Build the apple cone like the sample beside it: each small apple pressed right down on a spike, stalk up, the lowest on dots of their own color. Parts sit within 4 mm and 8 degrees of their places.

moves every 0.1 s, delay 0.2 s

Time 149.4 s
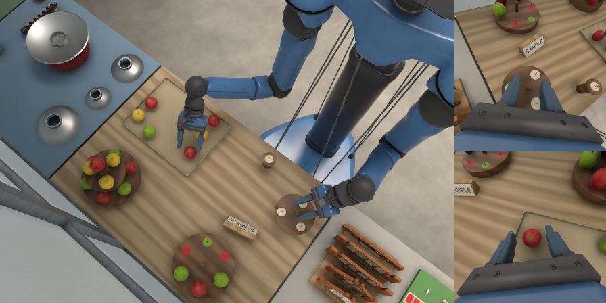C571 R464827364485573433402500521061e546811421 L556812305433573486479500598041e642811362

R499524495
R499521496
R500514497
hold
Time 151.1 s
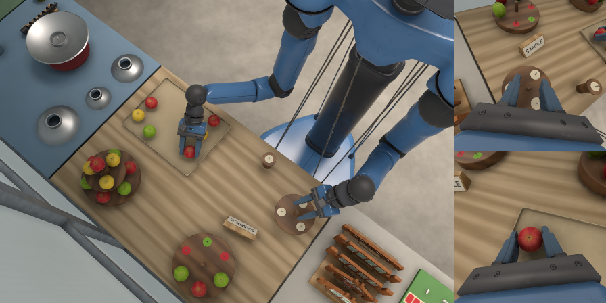C571 R464835362485573433402500521047e547811422 L556812305433573486479500598041e642811362

R513474463500498500500
R516484455500498500500
R517492452499497500500
R517498452
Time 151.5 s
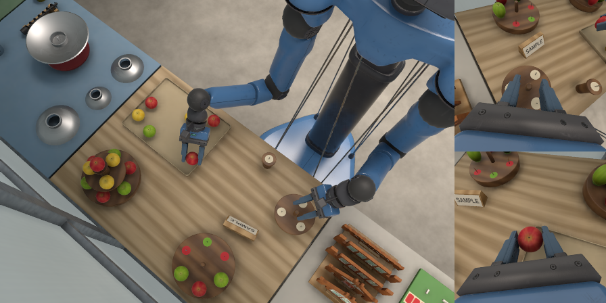C571 R468823349487574434402499519047e543811419 L556812305433573486479500598041e642811362

R516499451499498499500
R517500451500498500500
R517500451500498500500
R517500452499498500500
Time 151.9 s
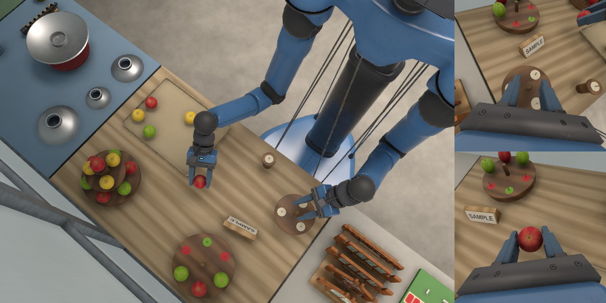C571 R476822327489573433401500516047e540810414 L556812305433573486479500598041e642811362

R516500452499497500500
R516499451
R516499451500498500500
R517500452500498500500
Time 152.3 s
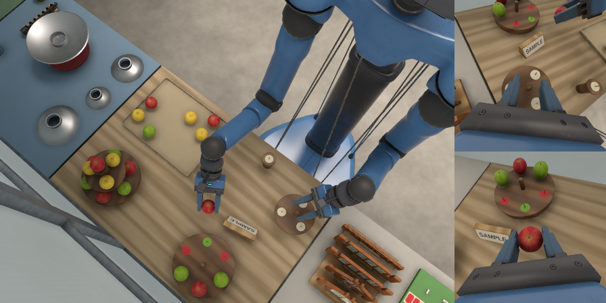C571 R483822306492573432401500512047e536808405 L556812305433573486479500598041e642811362

R517500452500498500500
R516500453500498500500
R515500454500498500500
R512500462499498500500
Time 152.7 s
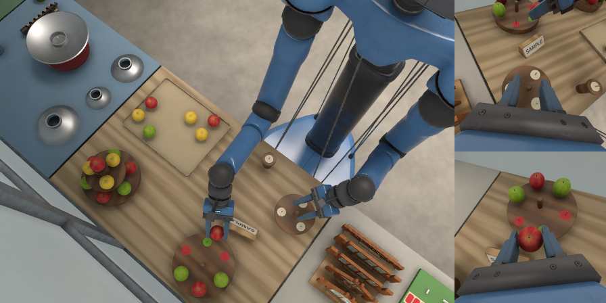C571 R491822284494573432400500509047e533804392 L556812305433573486479500598041e642811362

R508500475
R504500487
R500499495500500500500
hold
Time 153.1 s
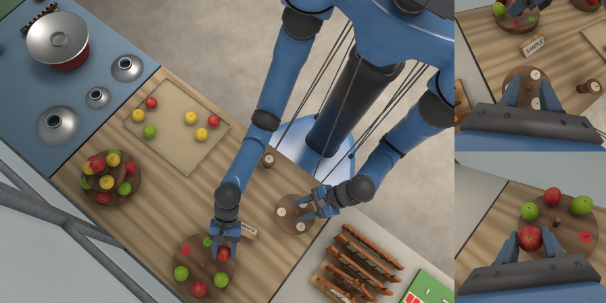C571 R496822269495573432400500507047e531799381 L556812305433573486479500598041e642811362

hold
hold
hold
R501509501
R501518501
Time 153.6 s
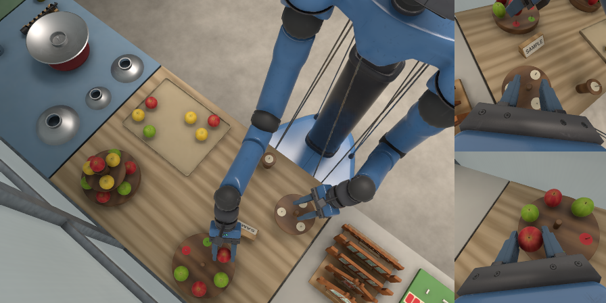C571 R496822269495573432400500507047e531798379 L556812305433573486479500598041e642811362

R501520501
R501519500
R500519500
R500518499
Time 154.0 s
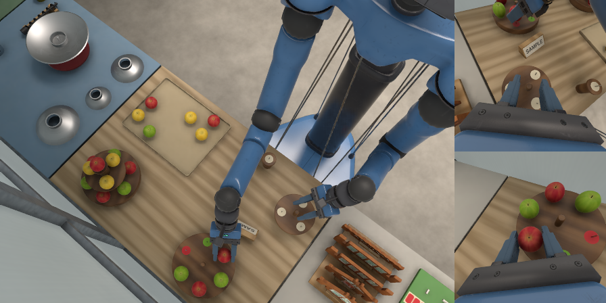C571 R496828269495573432400500507047e532799381 L556812305433573486479500598041e642811362

R500518500
R500520500
R499517500
R499512501
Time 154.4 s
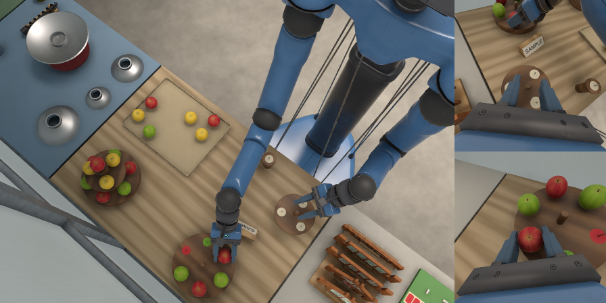C571 R496832269494571430400499507047e532799381 L556811306433573486479500598041e642811362

R500505501
R500499501
R500497501
hold
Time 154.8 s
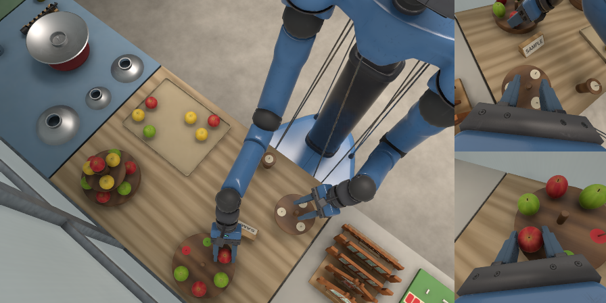C571 R496832269495572431400500507048e532799381 L556812305433573486479500598041e642811362

hold
R500499501
R499501501500500500513
hold
